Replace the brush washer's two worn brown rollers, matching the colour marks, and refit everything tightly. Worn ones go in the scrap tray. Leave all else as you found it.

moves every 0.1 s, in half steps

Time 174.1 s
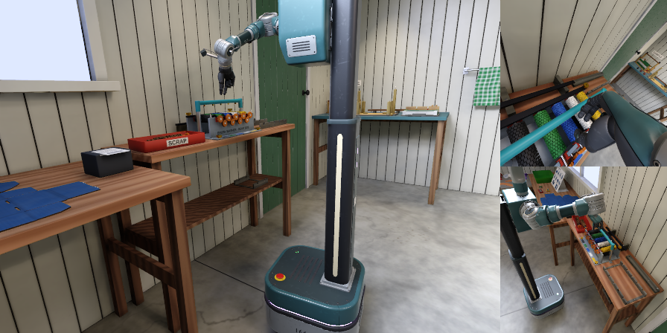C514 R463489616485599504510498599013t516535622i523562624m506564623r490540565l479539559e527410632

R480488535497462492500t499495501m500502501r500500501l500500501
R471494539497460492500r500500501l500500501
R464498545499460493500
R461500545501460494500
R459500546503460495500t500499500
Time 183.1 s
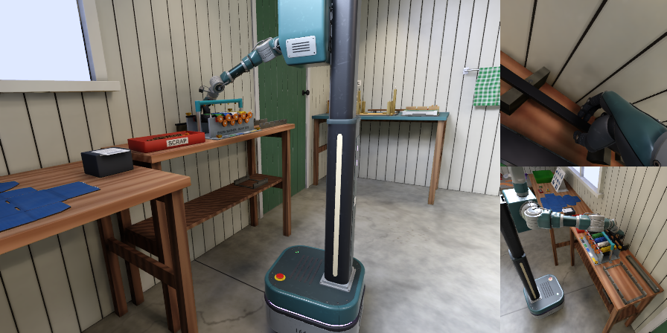C514 R431527653500600501420499560024t515527625i524566625m507566625r490541565l478539559e525440635

R502500496498498499500t500503500i500499501m499499501
Rt500502501i500497501m500496501
R502498496500500500500t499495501i501497501m500501501
R502498496t500505499i500496499m500497499
Rt503529488i498486494m499486493r500500498l501501498
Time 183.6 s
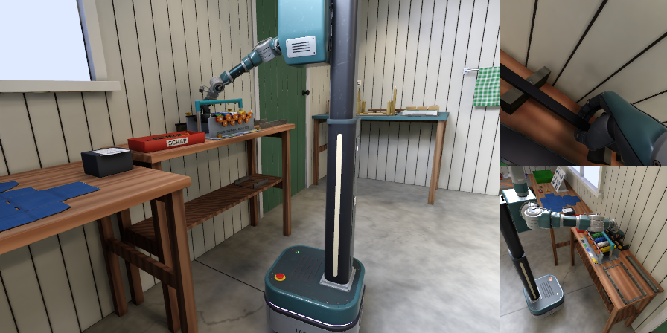C514 R431527653500600501420500560017t515531624i524563626m506564625r490541565l478539559e525440635

Rt507546473i496477489m499477487r500500497
Rt507545472i496476489m499478488l501500497
R502496496t507543474r500500497l501500498
R502488496496500503500t507541475r500500497l500500498
R503478499490500506500t505539478i497477490m501480490l500500498
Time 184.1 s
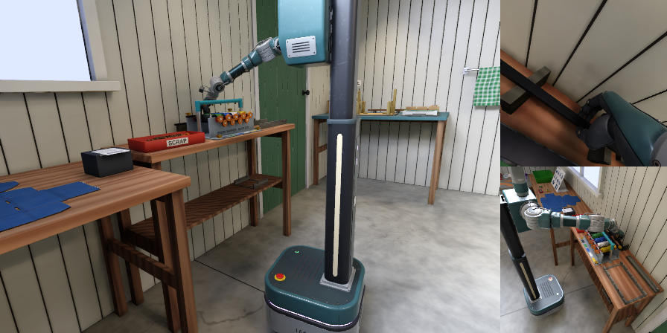C514 R431527653500600500420500560011t515535623i524562625m505562624r490541561l479539556e525440635

R503464499488500510500t504534482i497481493m501483492r500500497l500500498
R503450499491500509500t503530486i494484494m499485494l500501498
R501428498495500506500t505525489i493490496m497487494r500501497l500501498
R499414497t508517494i497493498m498489496l500501498
R500424496t507514495i498493497m499491496r500501498
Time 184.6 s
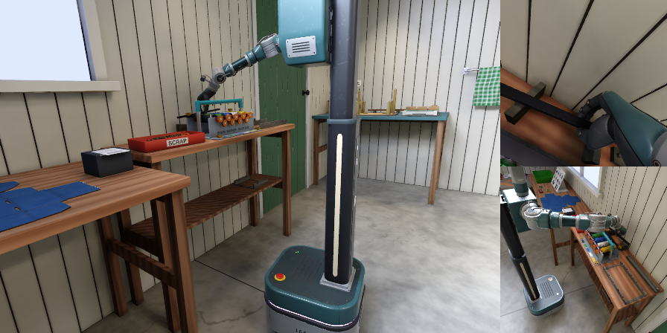C514 R431513653494600493420499560012t514535623i524562625m507563625r490541557l478540552e531433639

R502446496t504515495i498491496m499491496r500501499l500501499
R502472496t502518494i498489496m499491496l500501499
Rt502525490i498485495m499489496r499501499
Rt503534483i497481492m499485493
Rt504535482i497481492
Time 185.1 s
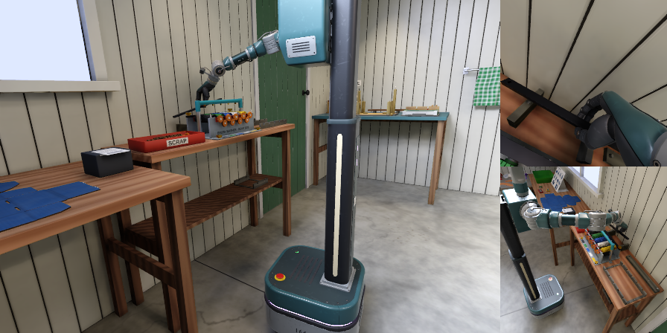C514 R431506653494600493420500560012t516534624i523562625m505560624r490543556l478542551e533430639

Rt503534483i498480492
hold
R504498497t502533485i498481493m500486494
Rt502531486i496483494m500487495
Rt502528488i496485495m500488495
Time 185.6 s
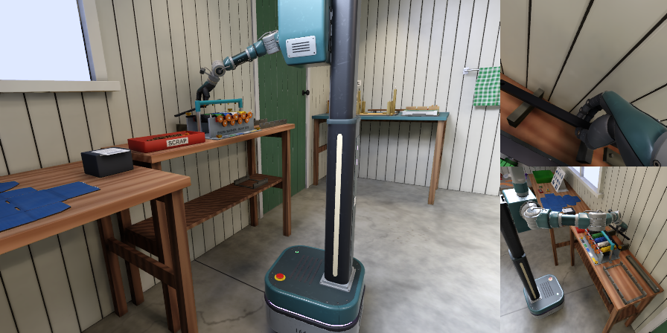C514 R431506653494600493420500560012t515534624i524561625m505561624r489543556l478542551e533430639

Rt502524491i498488496m501489496r500501500
Rt502520492i499489496m501491496
Rt502518493i499490496m500492497
R504488497496500503500t501515495i499492497m499493498
R510472498492500507500t501517494i498491497m499492497
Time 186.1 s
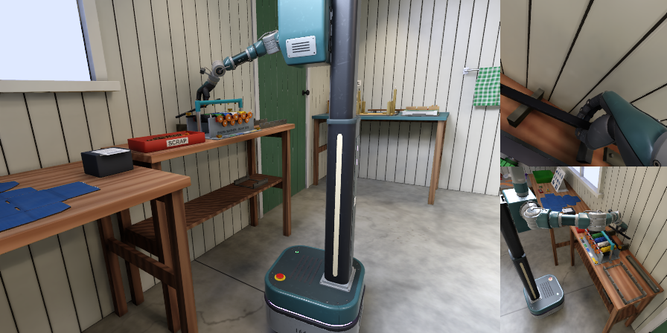C514 R431506653494599492420500560013t515533624i524561625m506561625r490543556l478542551e533430640

R521448497486498515500t502521492i498489496m499490496
R535430493480496521500t503522492
R552424481479496523500t503524491i498487496m500489495
R570436464482498518500t504525490i498486495e596482524
R581454447485498512500t504523491
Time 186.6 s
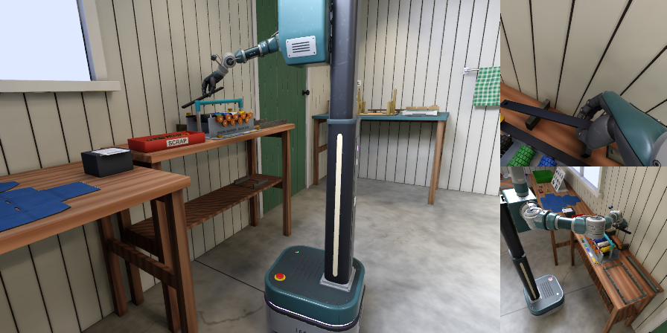C514 R439492651480596478419496558011t513535624i523561625m506560625r490543556l478542551e553426646

R584476435t504522492i498487496
R586492432t504520492i498488496m499492496
R589500431t505519493i498490496
R589500431t505517494i498491497m500494497
R589500431t504516495
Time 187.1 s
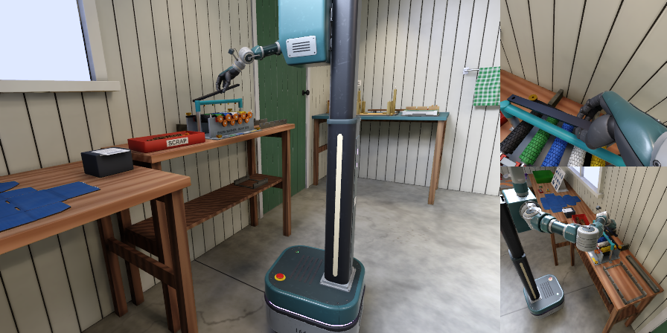C514 R463488633476593474419495558011t516534624i524562625m506558624r490543556l478542551e575428648

R582514436t501518493i498488496m500496498
R568538445t499519493e550514494
R549562460502498496500t497519494i499489497m500499500
R529576474504498496500t495520493i499488497
R515576483504498496500t493521492i499487496m500498499
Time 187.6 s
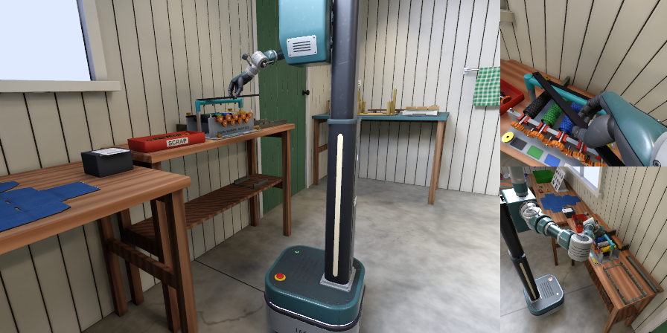C514 R478497623476594475419495559013t522533625i523564626m506558624r490543556l478542551e585433647

R508562488503498495500t492518493i500487496
R506540492t498514495i499490497m500493497
Rt504513496i499493498m499489496
Rt507513496
R500496500502500501500m499490496
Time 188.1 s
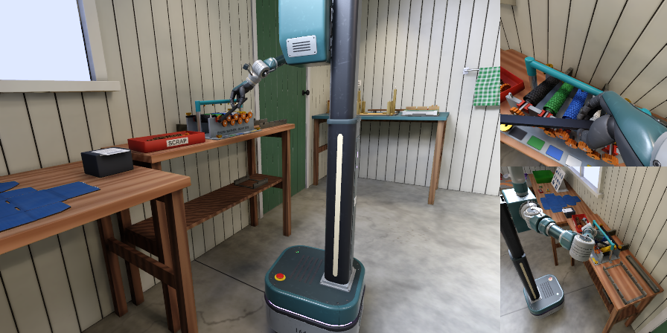C514 R480508621479595476419497558013t511533624i524560625m506563626r490543556l478542551e583435647

Rt506514496i499494498m500491496
hold
hold
hold
hold
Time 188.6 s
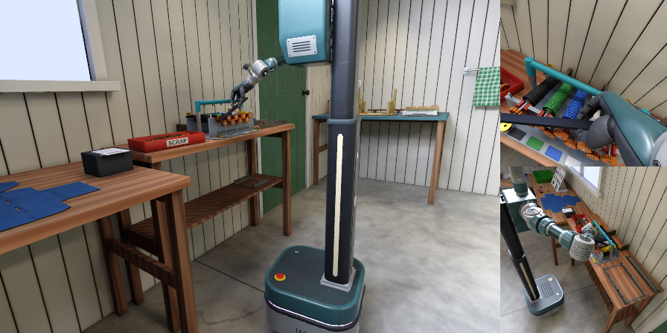C514 R480508621479595477419496558013t512533624i524560625m507562626r490543556l478542551e583435647

Rt507514495m499492496
hold
Rt507515495m499491496
R501488498496502503500t507519493i499492497m499489495
R503476499491502504500t508525491i498489496m499486494
